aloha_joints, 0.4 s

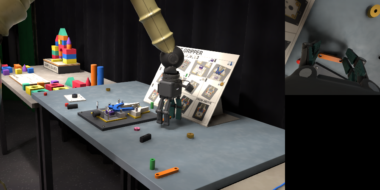R joints 132 -5 -17 108 35 -29 38, 704 -331 29, 1 0 -100, -97 -23 0, 76. Torso joints 616. Base. Camera -122 -1125 408, 63 73 -25, 76 -65 2
[2.297, -0.095, -0.298, 1.888, 0.604, -0.514, 0.672, 0.68, 0.616, 0.000, 0.000, 0.000]

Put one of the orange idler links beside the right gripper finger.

[2.436, -0.208, -0.326, 1.980, 0.666, -0.611, 0.827, 0.59, 0.616, 0.000, 0.000, 0.000]
